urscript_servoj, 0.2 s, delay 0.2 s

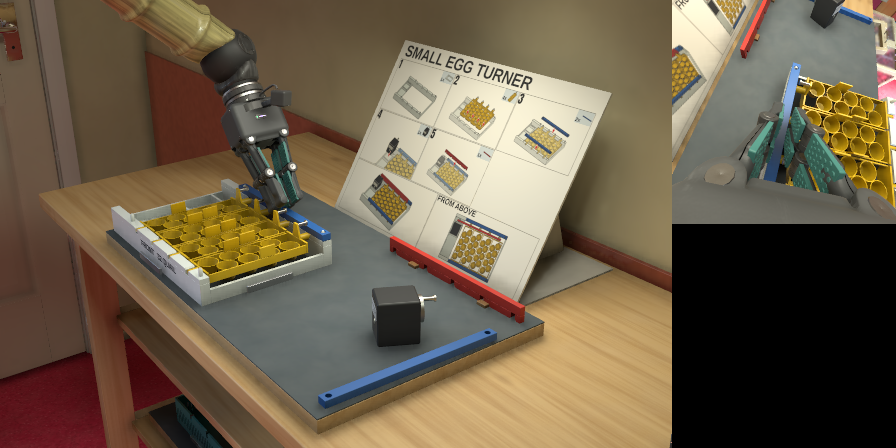R joints 131 -8 -16 85 -23 -60 -63, 808 -412 89, -20 -59 -78, -94 33 0, 13. Torso joints 569. Camera -108 -1208 573, 73 56 -40, 60 -80 -2
servoj([2.2918, -0.1434, -0.2803, 1.4835, -0.4043, -1.0411, -1.1030])
rq_move(226)
set_torso([0.569])

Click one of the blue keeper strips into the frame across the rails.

servoj([2.2915, -0.1427, -0.2791, 1.4857, -0.4028, -1.0397, -1.1024])
rq_move(239)
